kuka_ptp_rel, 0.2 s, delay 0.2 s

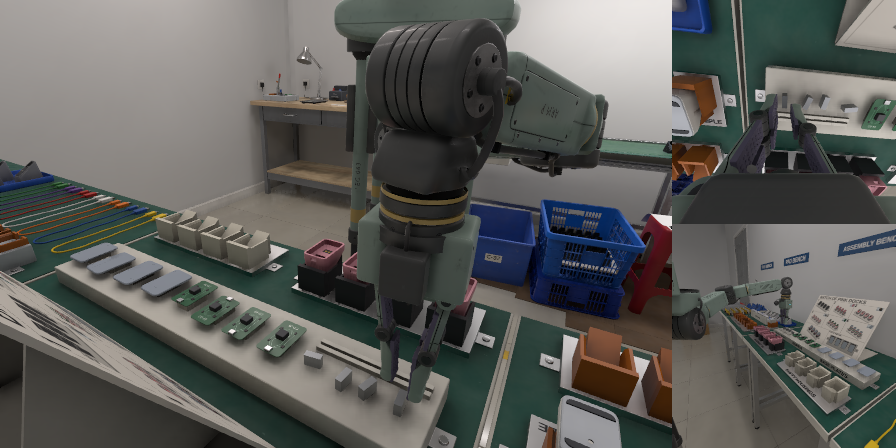R joints -50 100 80 79 82 102 156, 800 96 56, 0 0 -100, -13 -99 0, 16. Torso joints 619. Base. Camera 1068 118 309, -87 -29 -39, -32 95 1

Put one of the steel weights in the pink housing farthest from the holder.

PTP_REL {A1 -0.18, A2 -0.88, A3 0.64, A4 0.62, A5 0.69, A6 -0.85, A7 0.05}
